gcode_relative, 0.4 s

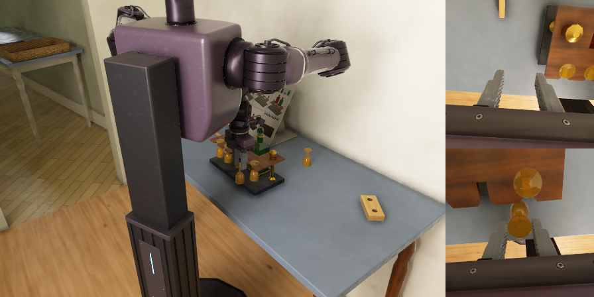R 258 -48 125, 1 0 -100, -39 -92 0, 32. L 441 200 203, 0 0 -100, -39 -92 0, 42. Base. Camera -663 -571 780, 73 47 -49, 53 -85 -3

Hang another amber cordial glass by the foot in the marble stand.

T1 G91 G1 X20.6 Y31.8 Z2.3 A0.0 B0.0 C0.0 S0.0
T2 G91 G1 X0.0 Y0.4 Z-0.1
